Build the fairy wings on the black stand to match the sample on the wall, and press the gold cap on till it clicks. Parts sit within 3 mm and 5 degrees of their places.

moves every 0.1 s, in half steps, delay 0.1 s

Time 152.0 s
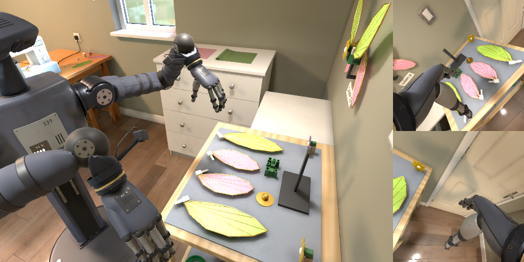C537 R467612314500600500575500434096t515488623i521606624m504606625r487607622l472604602e377580295 L502604434500600500425500566096t515512623i521394624m504394625r487393622l472396602e457609503

hold
R500494500 L500494500
R500480500e500482500 L500480500e500482500
R500464500e500464500 L498464500e500464500
R498452500e500454500 L498452500e500454500
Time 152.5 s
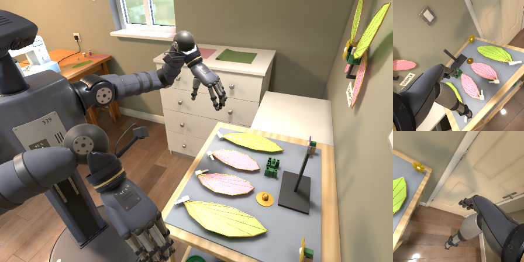C537 R467608314500600500575500434096t515488623i521606624m504606625r487607622l472604602e377576295 L503600434500600500425500566096t515512623i521394624m504394625r487393622l472396602e457605503

R498448500e500452500 L498448500e502450500
R500450500e500452500 L500450500e500450500
R500460500e500458500 L500460500e500458500
R500472500e500466498 L500472500e498470500
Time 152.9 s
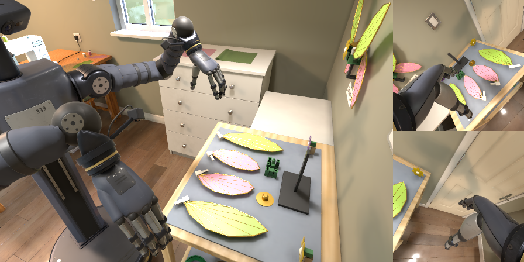C537 R467597314500600500575500434096t515488623i521606624m504606625r487607622l472604602e377566295 L502589434500600500425500566096t515512623i521394624m504394625r487393622l472396602e458594503

R500486500 L500486500
hold
hold
hold
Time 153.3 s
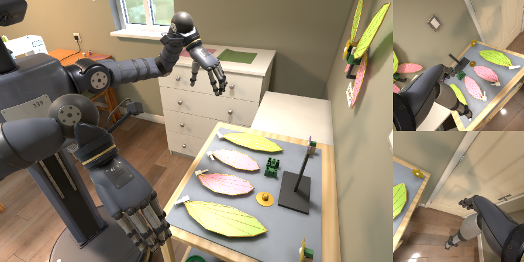C537 R467596314500600500575500434096t515488623i521606624m504606625r487607622l472604602e377564295 L502588434500600500425500566096t515512623i521394624m504394625r487393622l472396602e457592503

hold
hold
B500500504
B500500512
L500500500 B500500522
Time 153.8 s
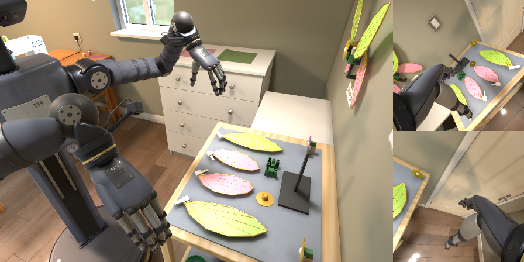C537 R468596315500600500575500434096t515488623i521606624m504606625r487607622l472604602e379563296 L502588435500600500425500566096t515512623i521394624m504394625r487393622l472396602e456592504

B500500531
L500500504 B500500539
R500500504 L498500504 B500500547
B500500554
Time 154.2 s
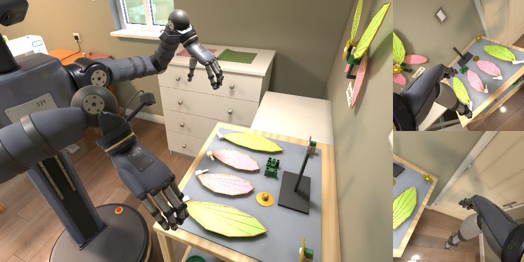C537 R479596330500600500583500444096t515488623i521606624m504606625r487607622l472604602e392564300 L498588453500600500417500556096t515512623i521394624m504394625r487393622l472396602e445593516

B500500560
B500500565
L500500502 B500500570
R500498502 B500500575
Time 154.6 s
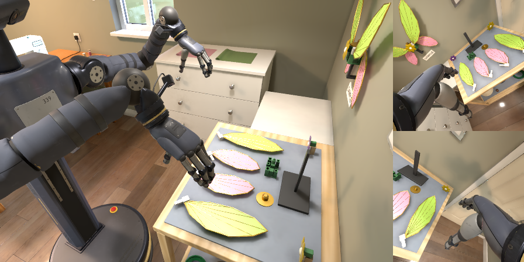C537 R491596353500600500591500458096t515488623i521606624m504606625r487607622l472604602e413564310 L490588477500600500409500542096t515512623i521394624m504394625r487393622l472396602e423593532

B500500578
B500500580
B500500581
L498498499 B500500582
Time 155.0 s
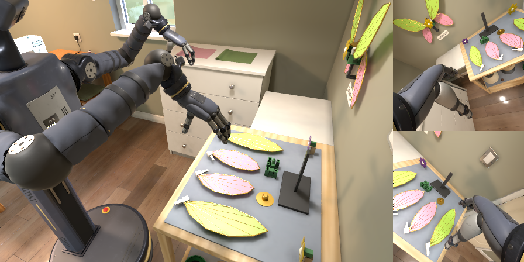C537 R502596393500600500599500484096t515488623i521606624m504606625r487607622l472604602e436563328 L468588512500600500401500516096t515512623i521394624m504394625r487393622l472396602e393593546

B500500581
B500500579
B500500576
B500500573
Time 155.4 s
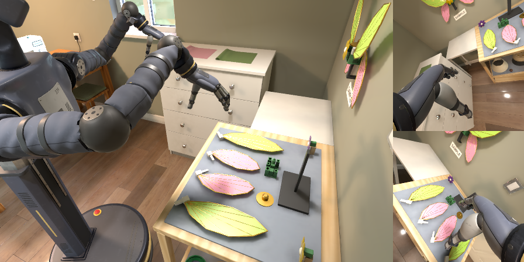C537 R503596430500600500600500508096t515488623i521606624m504606625r487607622l472604602e454563351 L440588538500600499400500492096t515512623i521394624m504394625r487393622l472396602e360593552

B500500568
B500500563
B500500556
R500500497 B500500550
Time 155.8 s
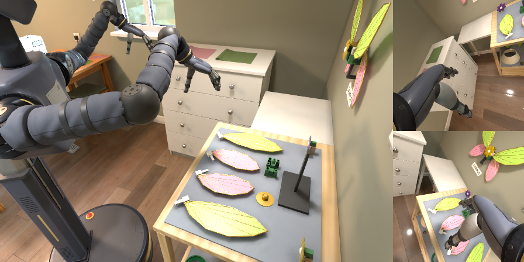C537 R497595459500600500596500527096t515488623i521606624m504606625r487607622l472604602e464563372 L415588552500600500404500472096t515512623i521394624m504394625r487393622l472396602e333593551

B500500542
R502500496 L503500498 B500500534
B500500525
B500500517
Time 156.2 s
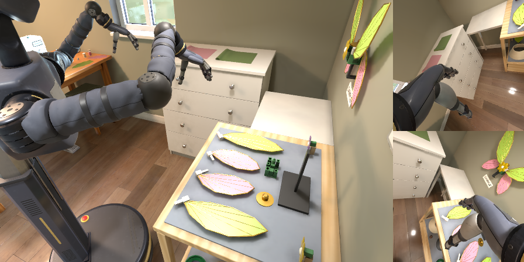C537 R491595473500600500593500537096t515488623i521606624m504606625r487607622l472604602e468563384 L401588558500600500407500463096t515512623i521394624m504394625r487393622l472396602e318593548

R502500496 L502498496 B500500508
B504500502
L502500499 B514500500
B527500499
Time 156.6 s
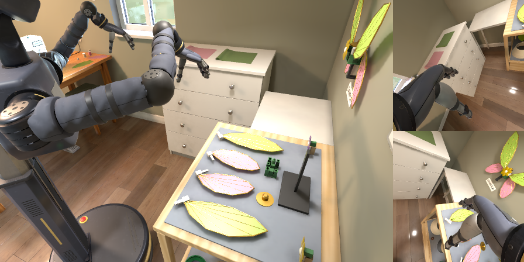C537 R491595476500600500592500539096t515488623i521606624m504606625r487607622l472604602e471563387 L398587559500600500408500461096t515512623i521394624m504394625r487393622l472396602e318592549

B539500499
B549500500
B557500500
B562500500
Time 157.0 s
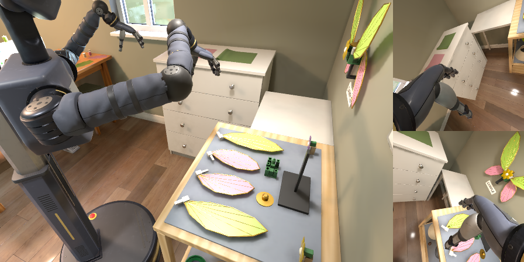C537 R511595484500600500592500539096t515488623i521606624m504606625r487607622l472604602e490563395 L419588568500600500408500461096t515512623i521394624m504394625r487393622l472396602e337593557

B563500500
B562500500
B558500500
B551500500
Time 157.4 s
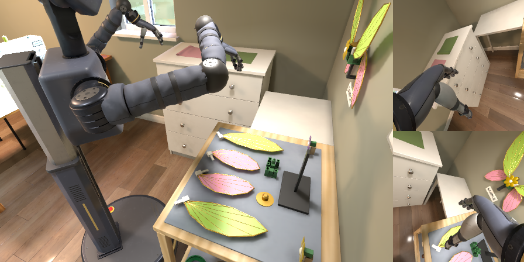C537 R534596494500600500592500539096t515488623i521606624m504606625r487607622l472604602e515563405 L441588577500600500408500461096t515512623i521394624m504394625r487393622l472396602e362592567

B542500500
B532500500
B519500501
B507500499
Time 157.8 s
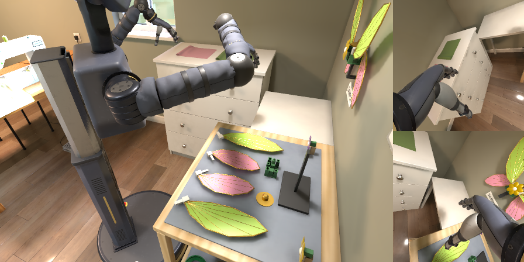C537 R550596501499600500592501539096t515488623i521606624m504606625r487607622l472604602e528563411 L457588584500600499408500461096t515512623i521394624m504394625r487393622l472396602e375592573

B500500492
B499500480
L501498497 B500500467
R508504497 L508500497 B500500456
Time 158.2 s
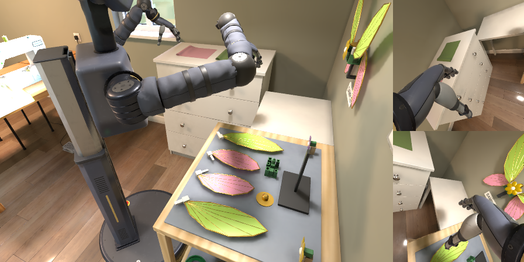C537 R551595495500600500593500536096t515488623i521606624m504606625r487607622l472604602e526563405 L461588582500600500407500464096t515512623i521394624m504394625r487393622l472396602e382592574

R508504497 B500500446
L502498496 B500500438
R496496495 B500500431
B499500427
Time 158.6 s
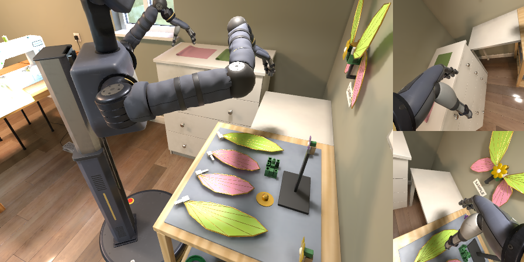C537 R560595466500600500599500516096t515488623i521606624m504606625r487607622l472604602e518564384 L490588569500600500401500484096t515512623i521394624m504394625r487393622l472396602e408592577

L501500499 B500500424
B500500424
B500500426
B500500430
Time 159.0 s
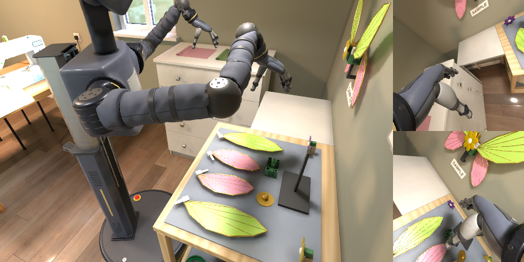C537 R563596435500600500600500496096t515488623i521606624m504606625r487607622l472604602e503564360 L515588550500600500400500504096t515512623i521394624m504394625r487393622l472396602e439592574

B500500435
B500500443
L499500502 B500500452
B500500463
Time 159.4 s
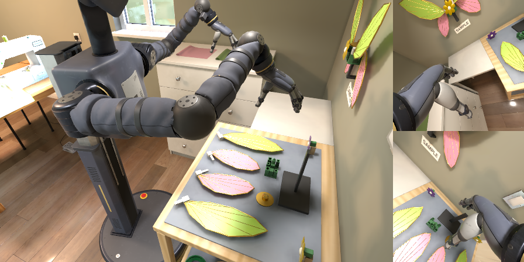C537 R559596406500600500597500477096t515488623i521606624m504606625r487607622l472604602e488564345 L534588528500600500403500523096t515512623i521394624m504394625r487393622l472396602e463592567

R500500504 L499500504 B500500475
B500500488
L497500503
hold
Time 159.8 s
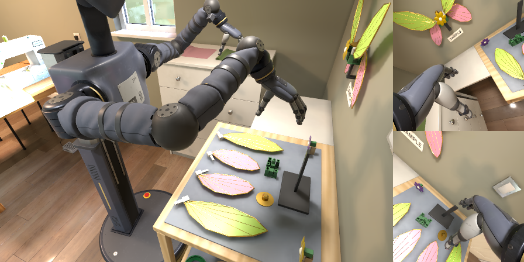C537 R557596397500600500596500471096t515488623i521606624m504606625r487607622l472604602e483564342 L539588520500600500404500529096t515512623i521394624m504394625r487393622l472396602e469592564

R499500502 L499500502
hold
hold
hold
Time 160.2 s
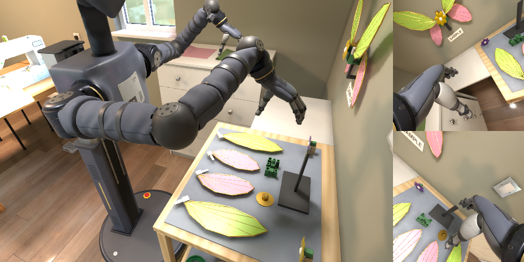C537 R557596397500600500596500471096t515488623i521606624m504606625r487607622l472604602e483564342 L539588521500600500404500529096t515512623i521394624m504394625r487393622l472396602e469592564

E490500
E465500
E433500
E407500
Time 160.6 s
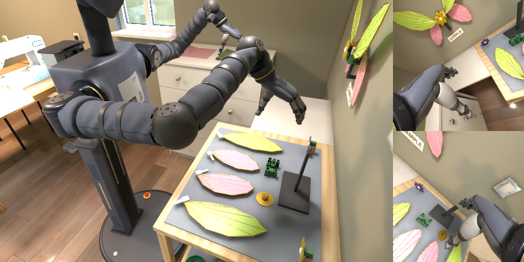C537 R557596398500600500596500471096t515488623i521606624m504606625r487607622l472604602e483564342 L539588521500600500404500529096t515512623i521394624m504394625r487393622l472396602e469592564

E397500
E408500
E438500
hold
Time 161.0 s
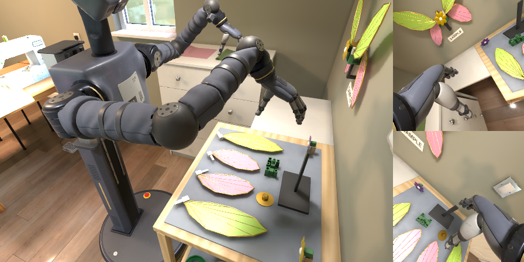C537 R557596397500600500596500471096t515488623i521606624m504606625r487607622l472604602e483564342 L539588521500600500404500529096t515512623i521394624m504394625r487393622l472396602e469592564

hold
hold
hold
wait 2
R495506495507502504500 L504508491496500499500t500498501i500502501m500502500r500503500l500502501
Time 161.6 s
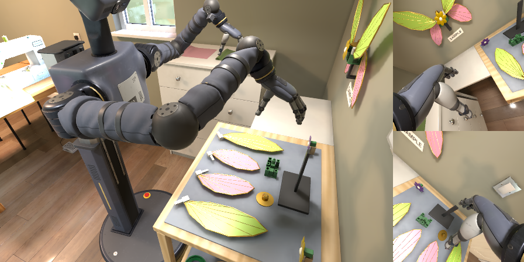C537 R557596397500600500596500471096t515488623i521606624m504606625r487607622l472604602e483564342 L539588521500600500404500529096t515512623i521394624m504394625r487393622l472396602e469592564

R487514489515504509500 L509518479489502499500t500490501i500510501m500511500r500511500l500508504
R476526477526510514500 L517532461481504499500t500489501i500511501m500512500r500512500l500508504
R466538465538516521500 L524546442474504496500t500487500i500512500m500512500r500512500
R458550457550520526500 L529560427468506498500t500488500i500511500m500512500r500512500l501506503
